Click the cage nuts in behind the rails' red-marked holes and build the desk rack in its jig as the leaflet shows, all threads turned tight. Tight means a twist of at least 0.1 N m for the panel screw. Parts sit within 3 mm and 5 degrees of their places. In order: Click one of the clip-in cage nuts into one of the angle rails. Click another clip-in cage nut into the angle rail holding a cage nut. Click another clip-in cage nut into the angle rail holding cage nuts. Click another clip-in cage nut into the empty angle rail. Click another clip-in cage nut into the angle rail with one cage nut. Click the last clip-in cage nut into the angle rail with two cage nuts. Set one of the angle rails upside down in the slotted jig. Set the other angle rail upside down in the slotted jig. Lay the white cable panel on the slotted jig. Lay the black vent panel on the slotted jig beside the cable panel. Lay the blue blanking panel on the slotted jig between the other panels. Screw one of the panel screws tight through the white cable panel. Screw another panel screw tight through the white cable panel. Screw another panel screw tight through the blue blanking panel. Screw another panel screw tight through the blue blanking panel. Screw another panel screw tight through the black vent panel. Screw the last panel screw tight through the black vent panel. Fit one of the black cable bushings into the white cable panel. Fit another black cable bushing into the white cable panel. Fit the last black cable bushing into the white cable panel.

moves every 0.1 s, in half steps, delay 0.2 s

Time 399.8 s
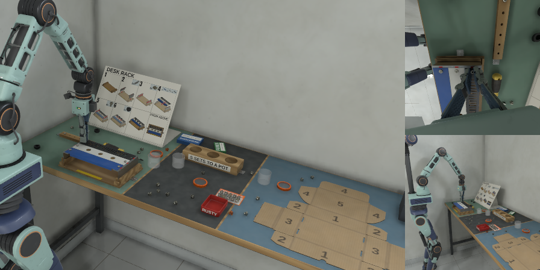C527 R394718650498600500535501594009e373580600

R500498500499606497500
R500498500501608498500
R500498500499610497500
R500498500498602499500
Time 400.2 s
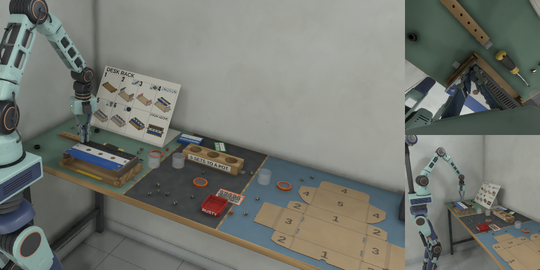C527 R394718650499600500587501549009e367580603

R500498500500562500500
R500498500501522498500
hold
hold
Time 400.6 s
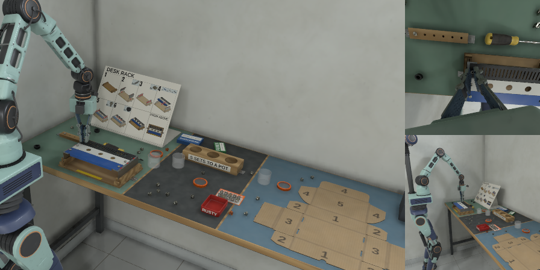C527 R394718650500600500600500492009e360581605

hold
hold
R500498500500500500500
R500496500
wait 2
R500496500500484500510
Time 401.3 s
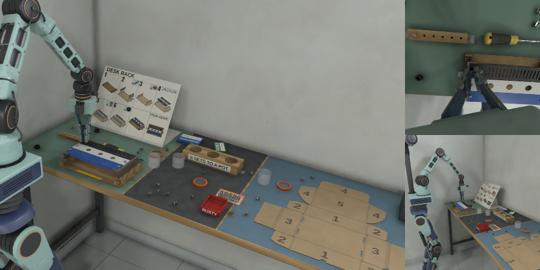C527 R394718651500600500600500492009e360581605

R500496500500464500508
R500496500500434500500
R500496500500406500500e537490485
R500496500499392502500
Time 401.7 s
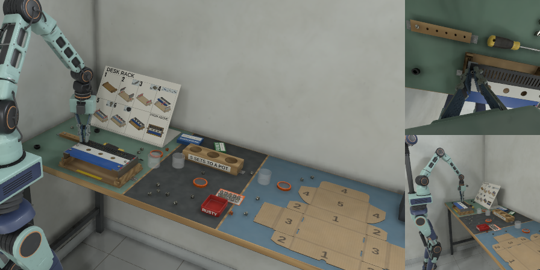C527 R394718650500600500599500510009e361581605

R500496500501390503500
R498498499501390503500
R499502497499392502500
R500502500500392500500
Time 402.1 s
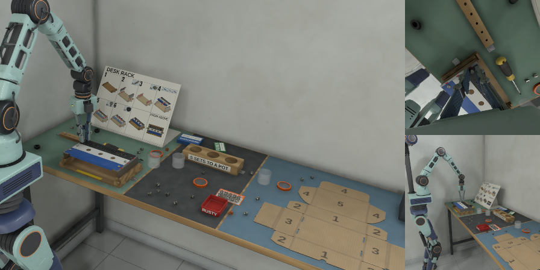C527 R394717651499600500562500579017e369579602

R500500500499390502500
R501500498499392502500
R501500498501392503500
R498502499501390503500
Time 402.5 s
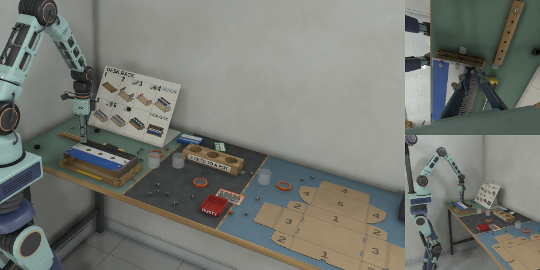C527 R394717651499600499485501599017e376579599

R500500500500392500500
R500500500500390500500
R500500500499392502500
R500500500499390502500e543510485
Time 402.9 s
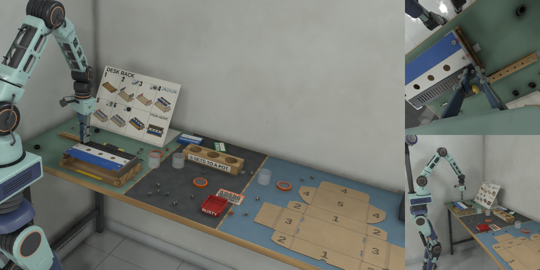C527 R394718650500600499418500557017e383580597

R500500500501390503500
R500500500501392503500
R500502500500392500500
R500500500500390500500
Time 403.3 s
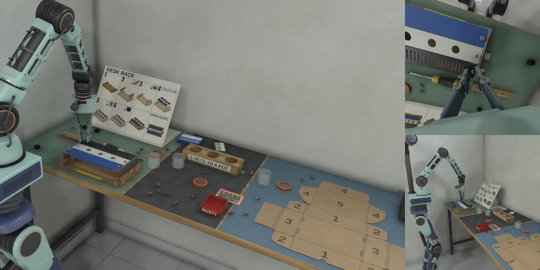C527 R394718650499600499402499479017e391581593

R500500500499392502500
R500500500501392503500
R500500500501390503500
R498500499500390500500
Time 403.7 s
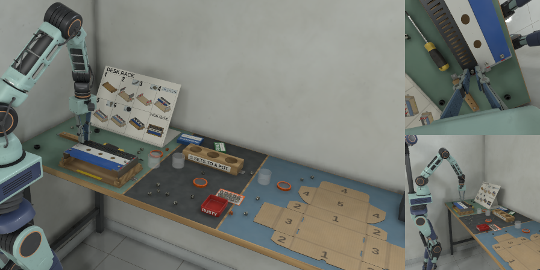C527 R394718650500600499457499410017e400585590

R500500500500390500500
R500502500501390503500e544524484
R502502501501390503500
R502500501502390501500
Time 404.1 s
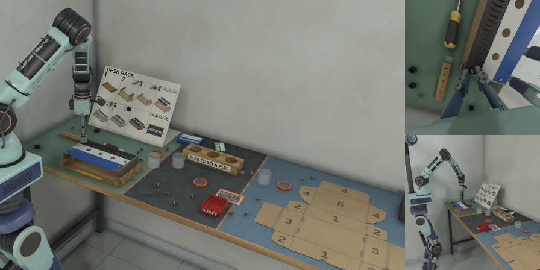C527 R394718650500600499528499404017e406587588

R498500499500390500500
R498500499500392500500e539532484
R500500500501392503500
R502500501501390503500
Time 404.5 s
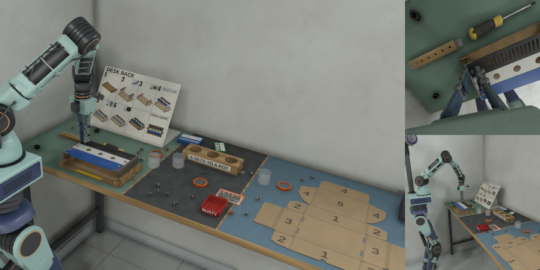C527 R394718650500600500593500463017e416595584

R500500500500394500500e535534489
R498502499500422500500e544550488
R496504498499452502500e569594479
R500502500500474500500e574618474
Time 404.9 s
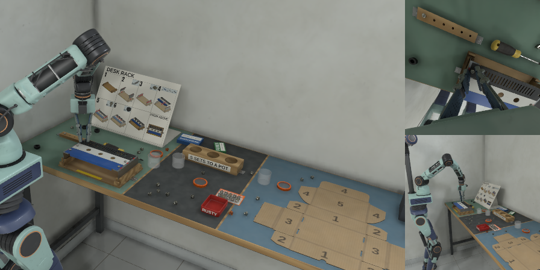C527 R394718650500600500594500534017e425603581

R503500503
R501498503e513526495
Re503506497
hold
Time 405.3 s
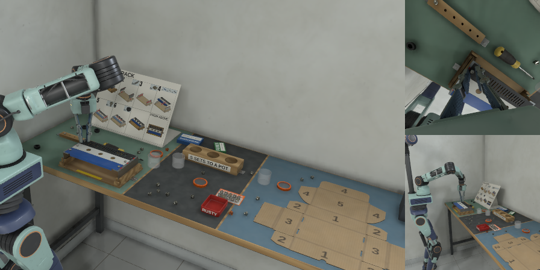C527 R395718650500600500589500545017e434618577

R500502500
R500504500
R500504500500506500483
R500502500500520500500
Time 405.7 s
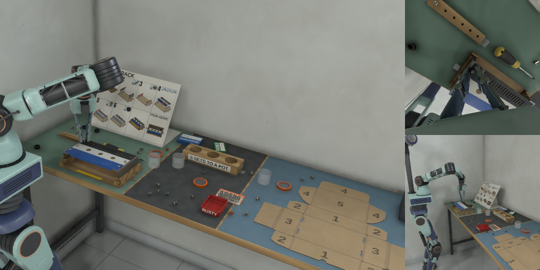C527 R394718650500600500589500545017e435619577

R499500502500542500500
R499500502500574500500e493482501
R499498502500596500500
R499498502500602500500e487474505
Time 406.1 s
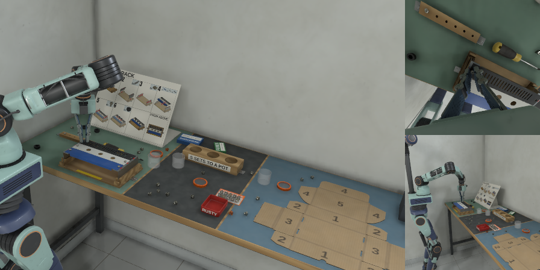C527 R395718650500600500597500523010e434618578

R499498502501604498500
R500498500501606498500e482472506
R500498500499606497500
R499498502498606499500
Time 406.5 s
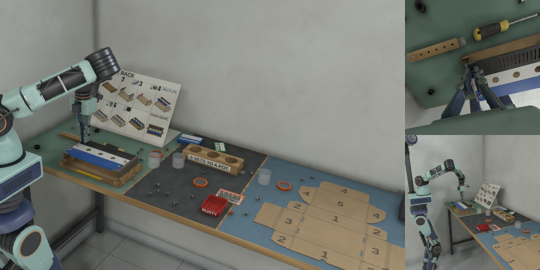C527 R395718650500600500580500440009e430611579

R499498502500606500500e479470509
R500498500501606498500
R499498502501604498500e476472510
R499498502498606499500
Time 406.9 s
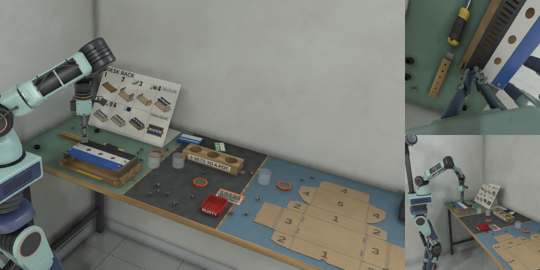C527 R395718650500600499524499403009e427606581

R499498502500604500500
R499498502501604498500e472470510
R499498502499604497500
R499498502498606499500
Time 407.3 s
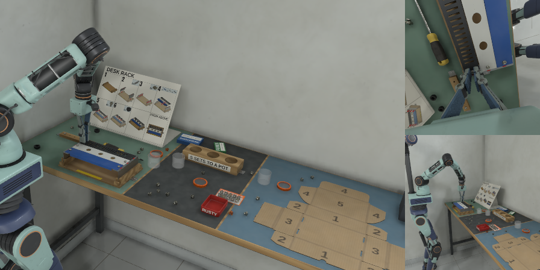C527 R395718650500600499448499414009e421600583

R499498502500606500500e468472510
R499498502501604498500
R499498502499604497500e465474511
R499498502499606497500
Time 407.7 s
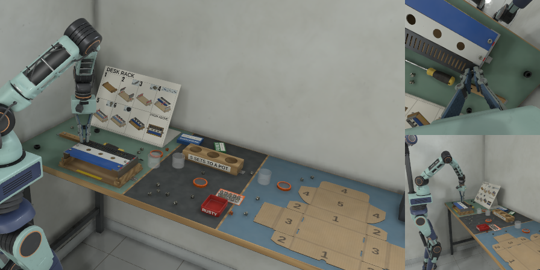C527 R395718651499600499403499476009e415594585

R499498502500606500500
R499498502500606500500e466478510
R499498502501604498500
R499498502499606497500e464480513
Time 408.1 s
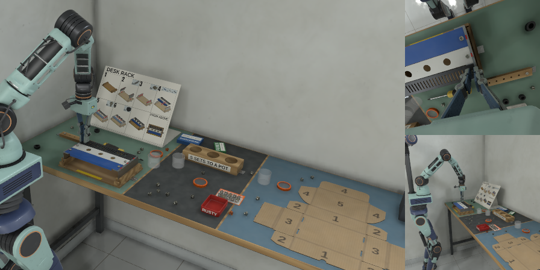C527 R394718651499600499415499552009e407588588

R499498502499604497500
R500496500500604500500
R500496500501606498500
R499496502499604497500e465488511
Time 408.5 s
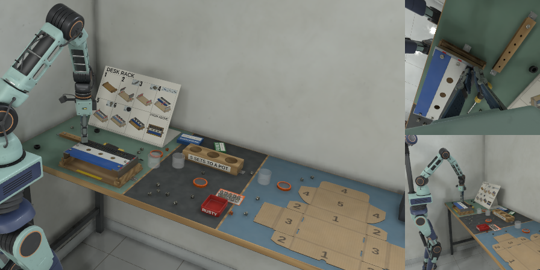C527 R394718651499600499477501597009e399585591

R499496502499606497500
R500498500500604500500
R500496500501604498500
R500496500499606497500
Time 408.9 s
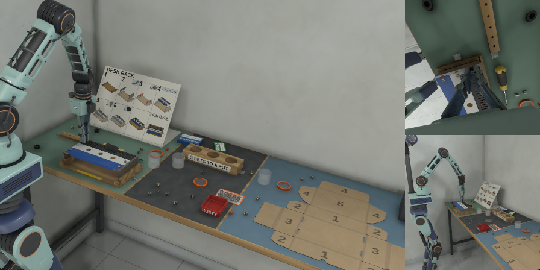C527 R394718651499600500552501585009e392582594

R500496500499606497500
R500498500498606499500e448494520
R500496500500590500500e441494521
R500496500501548498500
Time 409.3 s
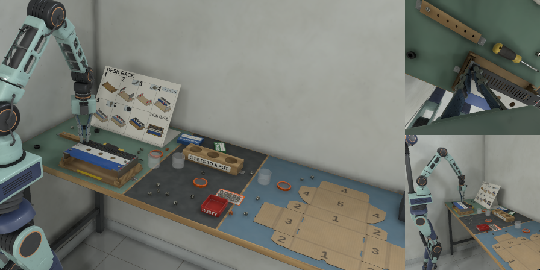C527 R394718651499600500597501523009e383580597

hold
hold
R499496502500484500510
R499494502500464500508e496498498
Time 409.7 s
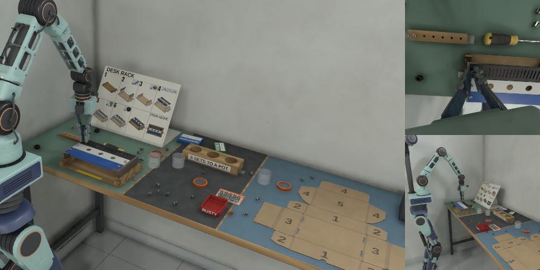C527 R394718651500600500600500491009e375579599

R500494500500432500500
R499500497499406502500
R502502496499394502500
R501502498500390500500
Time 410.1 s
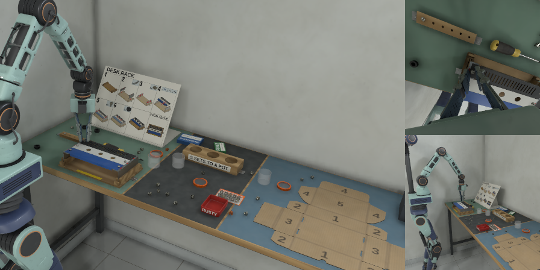C527 R394717651500600500596500528017e376579599

R498500499500390500500
R498500499499390502500e541506485
R500500500499390502500
R502500501501392503500
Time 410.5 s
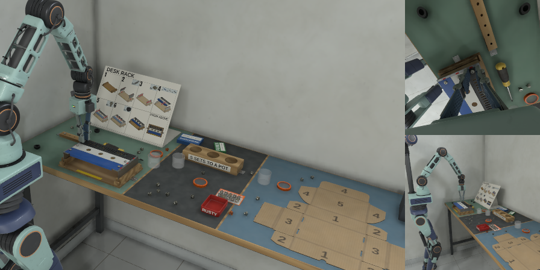C527 R394717651500600500545500589017e382580597

R500500500501390503500
R501500498500392500500
R500502500500390500500e540512487
R498502499499392502500
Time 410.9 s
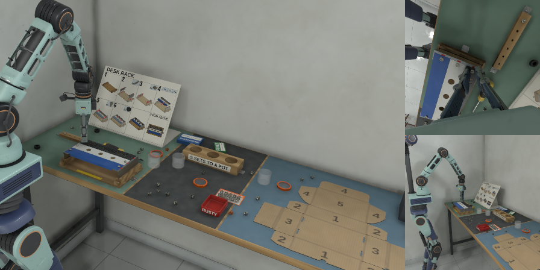C527 R394717651499600499466500594017e391581593

R501500498499392502500
R500500500501390503500
R500500500501392503500
R500500500500392500500e540520487
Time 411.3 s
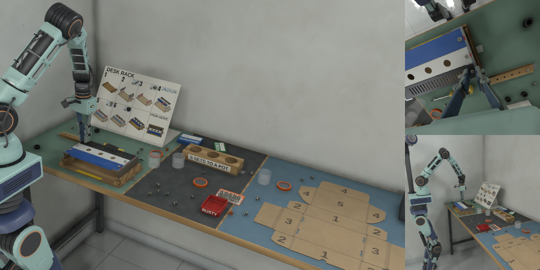C527 R394717651499600499408500540017e399584591

R500500500500392500500
R500500500499390502500
R500500500501390503500
R500500500502390501500
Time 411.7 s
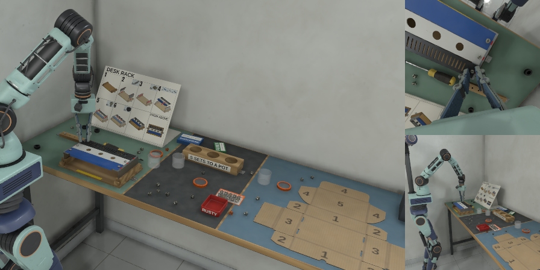C527 R394717651500600499408499461017e407588588

R500502500500390500500e536528487
R500502500500396500500
R500502500500420500500
R500500500500452500500
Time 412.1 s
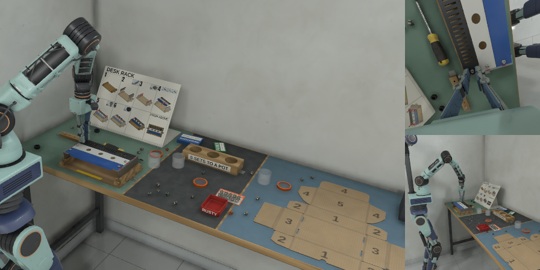C527 R394718651500600499465499406017e414593585

R500500500500478500500
hold
hold
R498500499500500500500
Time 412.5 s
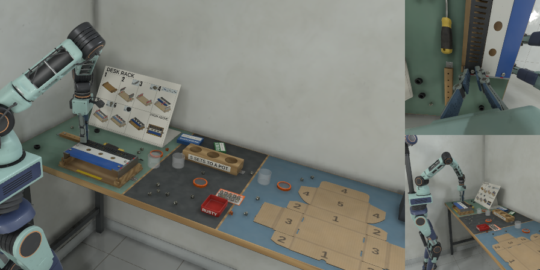C527 R395718651501600499497499400017e418596584

hold
R500502500
R502504501500502500483
R502502501500516500500
R500500500500534500500e496496500
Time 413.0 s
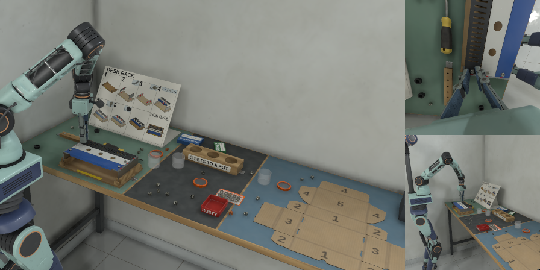C527 R394718650501600499497499400017e418596584

R500500500500564500500
R500498500500590500500
R500498500500600500500
R500498500498602499500
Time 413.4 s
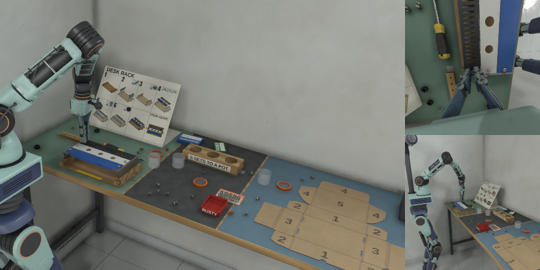C527 R395718651500600499470499405009e416595584

R500498500498604499500e469478513
R500498500499602497500
R500498500501602498500
R500498500501602498500
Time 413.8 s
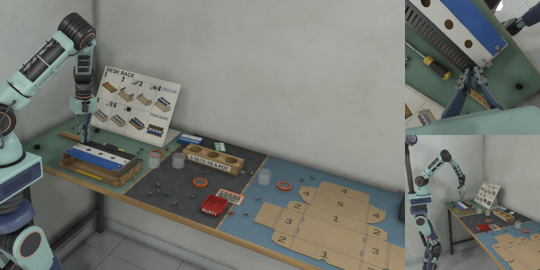C527 R395718650499600498413499451009e409590587

R500498500498604499500e469484511
R500498500498602499500
R500498500499602497500
R500498500499602497500
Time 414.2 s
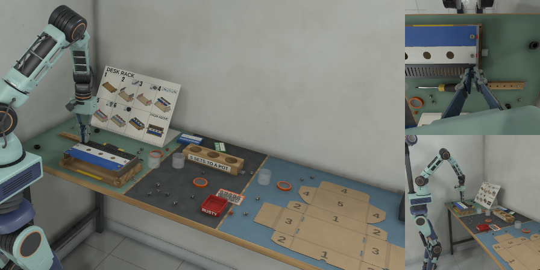C527 R394718650499600499403499526009e401585590

R500498500501604498500
R500498500501604498500e470488509
R502498501498604499500
R503496499498602499500
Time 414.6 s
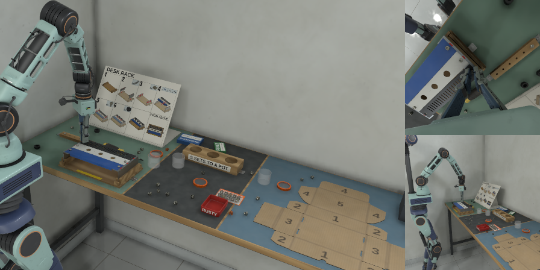C527 R394718651499600500457500590009e392582593

R501496498499602497500
R501496498499602497500
R501496498499602497500
R503496499499602497500e468496508
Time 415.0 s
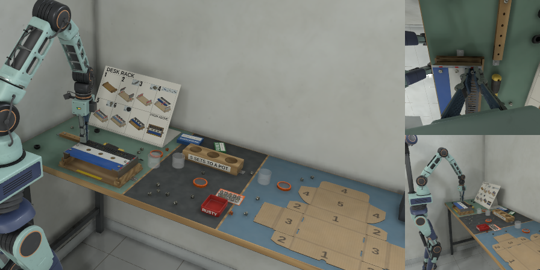C527 R394718651499600500523501597009e387581595

R501498498499602497500
R501498498498604499500
R501496498498602499500
R501496498499594497500
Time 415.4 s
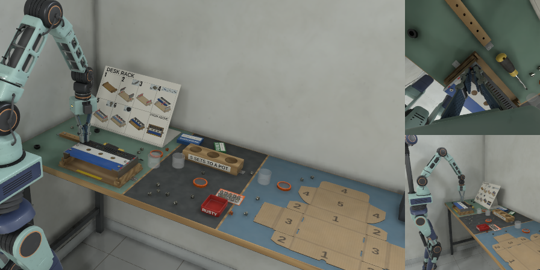C527 R394718651499600500589501545009e378580598

R501496498499560497500e465498511
hold
hold
hold
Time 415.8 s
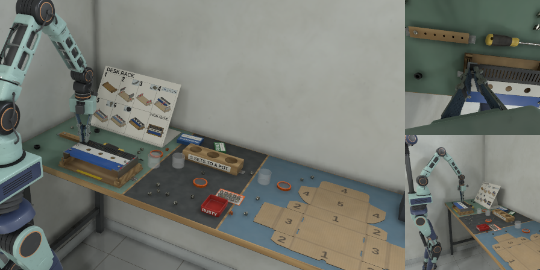C527 R394718651500600500600500493009e373579600

R501498498500484500510
R501496498500464500508
R501496498500432500500
R501496498500404500500
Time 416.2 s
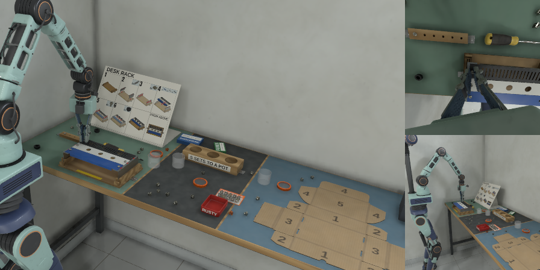C527 R394718651500600500600500496009e372580601

R501498498500392500500
R503498499499390502500
R499498502499388502500
R499500502501388503500e541504485
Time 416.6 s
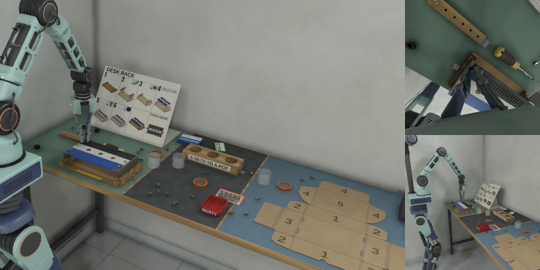C527 R394718650500600500584500555015e377579599

R498500499501388503500
R499500497499390502500
R498502499500390500500e538510486
R499502502502390501500
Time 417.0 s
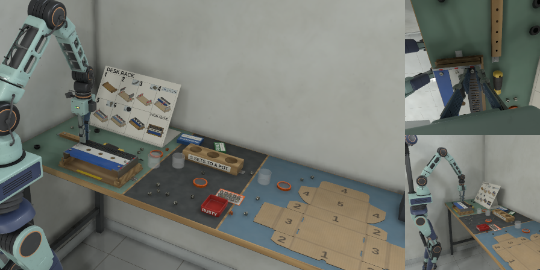C527 R395718651499600500515500599017e385580596

R500500500499390502500
R500500500499392502500
R500500500499390502500
R501500498499390502500
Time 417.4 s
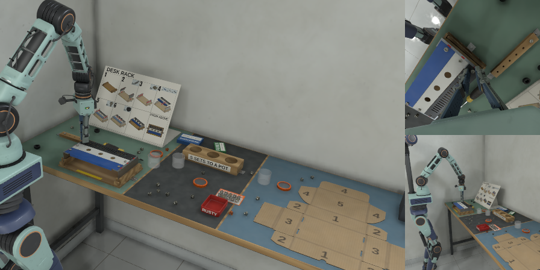C527 R394718650499600499438500579017e393582593

R500500500501392503500e541516485
R500500500502392501500
R500500500502390501500
R498500499500390500500e540522487
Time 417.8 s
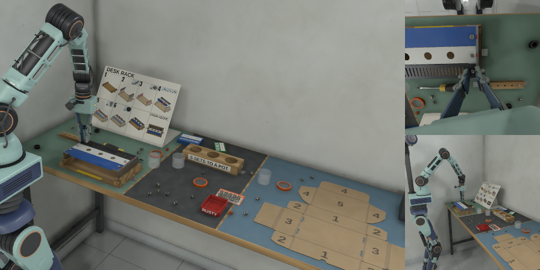C527 R394718650499600498400499508017e401585590

R500502500499390502500
R500502500499390502500
R499500502500390500500
R500500500502396501500
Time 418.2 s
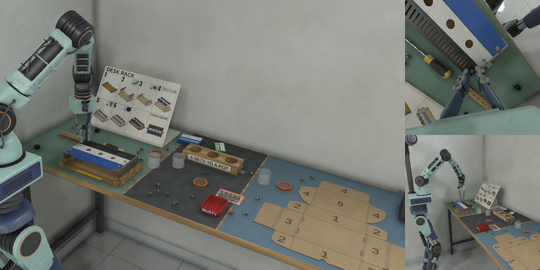C527 R395718650500600499434499425017e411591586

R500502500501420503500e531524487
R500502500500450500500
R499500502500476500500
R498500499
